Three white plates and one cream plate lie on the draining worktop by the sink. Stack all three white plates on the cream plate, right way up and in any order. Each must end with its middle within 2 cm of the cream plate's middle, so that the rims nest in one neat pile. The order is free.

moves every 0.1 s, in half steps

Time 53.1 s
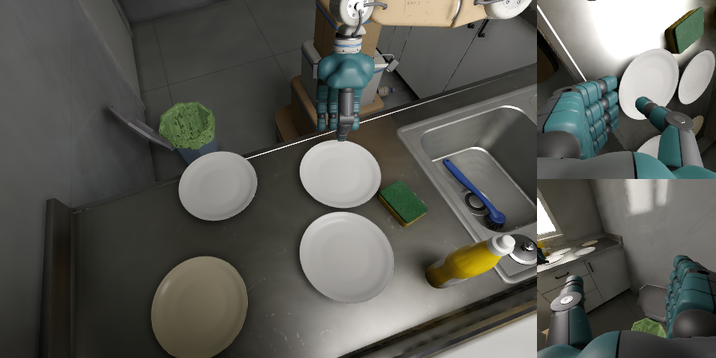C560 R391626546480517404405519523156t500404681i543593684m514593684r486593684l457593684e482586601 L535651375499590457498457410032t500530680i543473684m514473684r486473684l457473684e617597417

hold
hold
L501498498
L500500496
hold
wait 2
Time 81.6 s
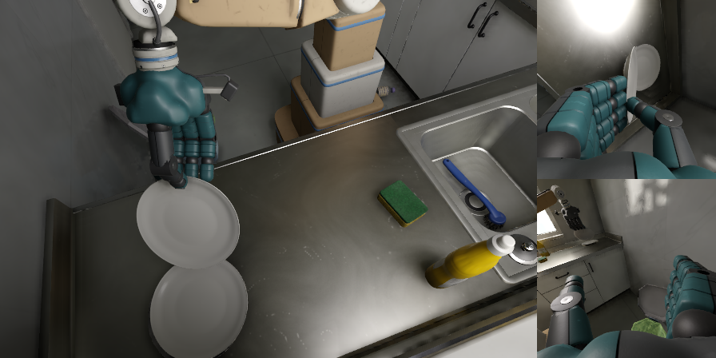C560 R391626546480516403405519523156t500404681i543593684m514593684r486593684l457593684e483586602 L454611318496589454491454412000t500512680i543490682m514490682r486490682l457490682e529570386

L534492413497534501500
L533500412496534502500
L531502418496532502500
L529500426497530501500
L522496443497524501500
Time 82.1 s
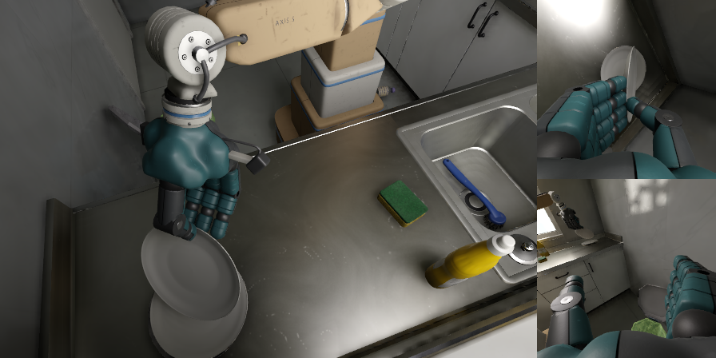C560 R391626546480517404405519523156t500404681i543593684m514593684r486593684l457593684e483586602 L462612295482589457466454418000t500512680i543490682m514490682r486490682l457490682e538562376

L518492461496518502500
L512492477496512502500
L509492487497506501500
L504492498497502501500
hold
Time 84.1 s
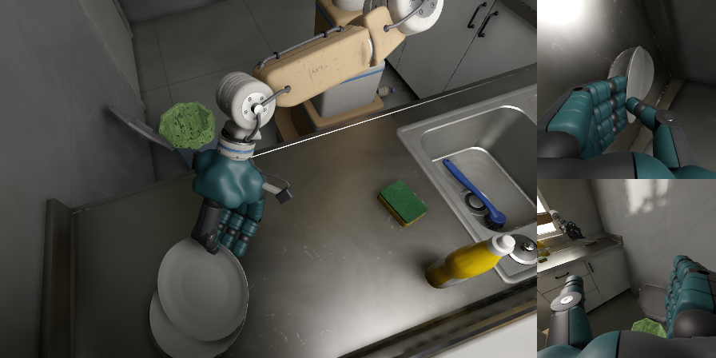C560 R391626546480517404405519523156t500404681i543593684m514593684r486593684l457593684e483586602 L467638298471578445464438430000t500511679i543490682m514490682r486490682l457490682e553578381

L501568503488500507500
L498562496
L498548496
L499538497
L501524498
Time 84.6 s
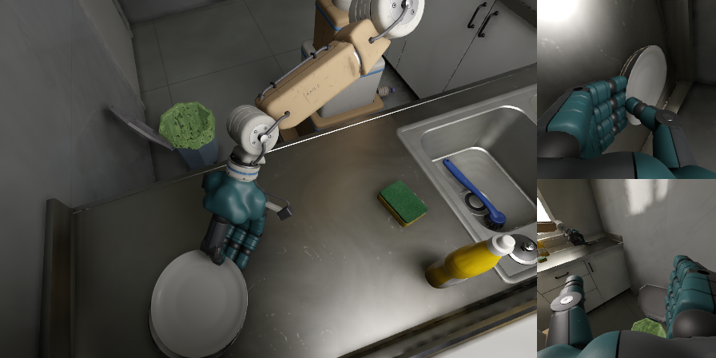C560 R391626546480517404405519523156t500404681i543593684m514593684r486593684l457593684e482586602 L466653297470576442465435432000t500510679i543490682m514490682r486490682l457490682e548582386

L503514499
Lt500484492i500508497m500509496r500509496l500508497
hold
hold
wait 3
L501494506
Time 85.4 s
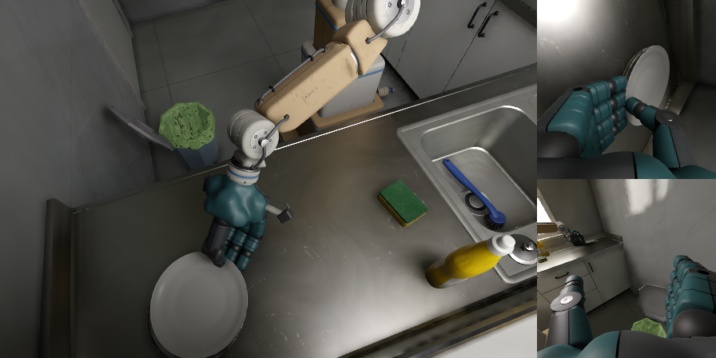C560 R391626546480517404405519523156t500404681i543593684m514593684r486593684l457593684e482586602 L466655296470576442465435432000t500510679i543490682m514490682r486490682l457490682e547582387

L503494507
hold
hold
hold
L502494501t500490495i500505498m500506497r500506497l500505498
Lt500498500i500501500m500501500r500501500l500501500
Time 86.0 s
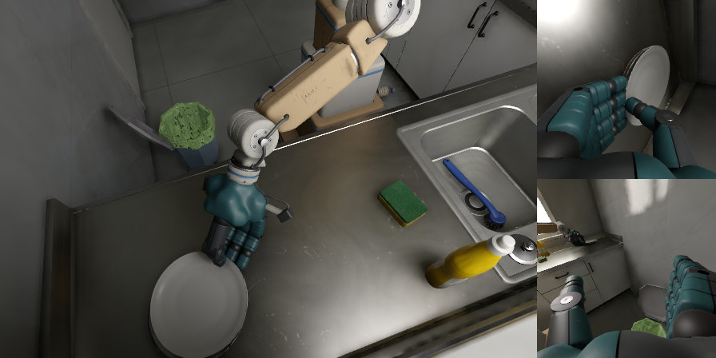C560 R391626546480517404405519523156t500404681i543593684m514593684r486593684l457593684e482586602 L466655297470576442465435432000t500511679i543490682m514490682r486490682l457490682e547582387

L502494501t500501500i500499500m500499500r500499500l500499500
L502496501t500501500i500498500m500498500r500498500l500498500
L504496505t500502500i500498500m500498500r500498500l500498500
L506492509t500503499i500498499m500498499r500498499l500498499
L505482508t500510500i500493500m500492500r500492500l500493500
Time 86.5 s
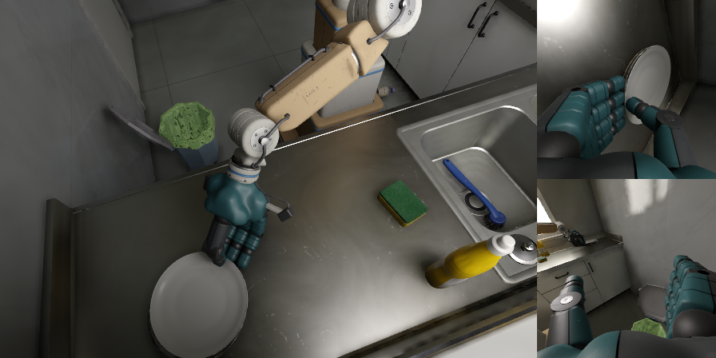C560 R391626546480517404405519523156t500404681i543593684m514593684r486593684l457593684e482586602 L466655297470576442465435432002t500513679i543486683m514486683r486486683l457486683e548583387

L502466504500500500500t500515501i500487501m500489500r500489500l500487501
L505448508t500520501i500483500m500480500r500480500l500483500
L514436516501500498500t500520501i500483500m500482500r500482500l500483500
L519430529504500498500m500488500r500488500
L525432542508500495500t500510500
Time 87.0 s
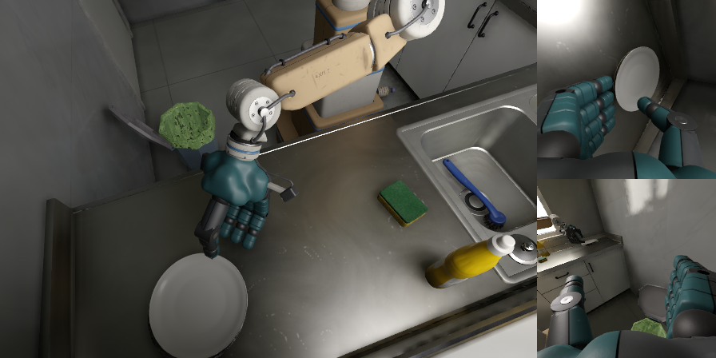C560 R391626546480517403405519523156t500404681i543593684m514593684r486593684l457593684e482586602 L468640302471577444464437431045t500535680i543465683m514465683r486465683l457465683e556583384

L529438552513500494500
L530444557517500492500t500503500
L529456554518500490500
L526470548518500490500
L519482533514500493500
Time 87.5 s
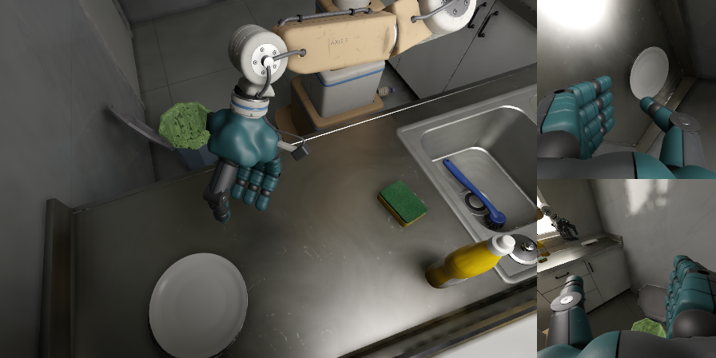C560 R391626546480517403405519523156t500404681i543593684m514593684r486593684l457593684e482586602 L475629316477586455460450423050t500539680i543464683m514464683r486464683l457464683e566579380

L513488520508500495500
L508494510504500498500
hold
hold
hold
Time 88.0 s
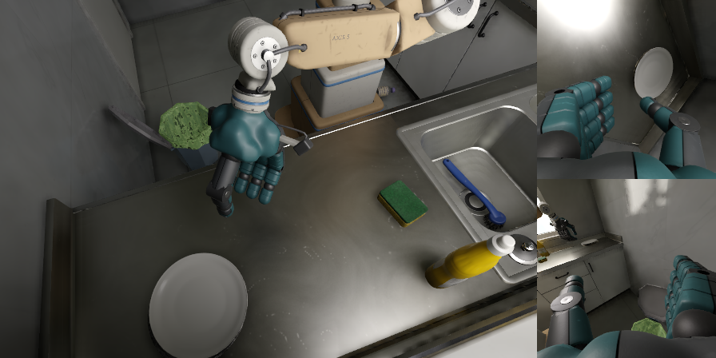C560 R391626546480517404405519523156t500404681i543593684m514593684r486593684l457593684e482586602 L476628317478588458459452422050t500539680i543464683m514464683r486464683l457464683e566578379

hold
hold
hold
hold
hold
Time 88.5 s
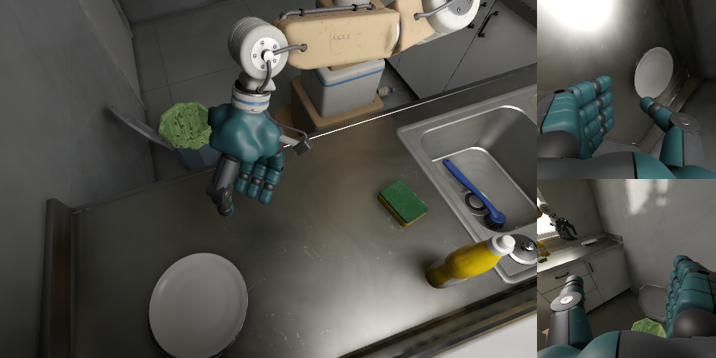C560 R391626546480517404405519523156t500404681i543593684m514593684r486593684l457593684e482586602 L476628317478588458459452422050t500539680i543464683m514464683r486464683l457464683e566578379

done
